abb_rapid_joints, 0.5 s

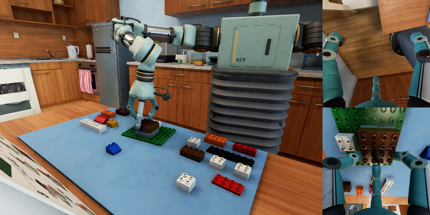R joints 104 63 -120 118 -126 94 -117, 408 -372 808, 0 -15 -99, 80 -59 9, 42, tips 0 -39 146, 35 25 147, -4 3 136. L joints 112 50 -96 95 -118 124 -87, 495 301 1010, 0 0 -100, 0 -100 0, 142, tips 0 82 147, 71 -41 147, -71 -41 147. Torso joints 274. Base. Camera 945 -98 1050, -90 -32 -31, -34 94 0
T_ROB_R: MoveAbsJ [104.1,63.4,-119.8,118.4,-126.4,94.4,-116.7], vmax, fine, tool0;
T_ROB_R: g_MoveTo 41.6;
T_ROB_R: Set_thumb [0.0,-38.6,146.1];
T_ROB_R: Set_index [34.7,25.0,146.8];
T_ROB_R: Set_middle [-4.1,2.8,135.8];
T_ROB_L: MoveAbsJ [112.1,49.7,-96.0,94.8,-118.0,123.8,-87.5], vmax, fine, tool0;
T_ROB_L: g_MoveTo 142.1;
T_ROB_L: Set_thumb [0.0,82.0,146.6];
T_ROB_L: Set_index [71.1,-41.1,146.5];
T_ROB_L: Set_middle [-71.1,-41.0,146.5];
Set_torso [274.1];
Set_base [0.0,0.0,0.0];

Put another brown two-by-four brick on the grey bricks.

T_ROB_R: MoveAbsJ [101.8,62.6,-120.2,117.4,-127.3,92.5,-115.5], vmax, fine, tool0;
T_ROB_R: g_MoveTo 25.7;
T_ROB_R: Set_thumb [0.0,-11.7,136.4];
T_ROB_R: Set_index [2.7,1.9,131.8];
T_ROB_R: Set_middle [-3.9,3.4,136.1];
T_ROB_L: MoveAbsJ [112.0,49.3,-96.1,94.2,-118.0,123.8,-87.7], vmax, fine, tool0;
Set_base [0.0,0.1,0.0];
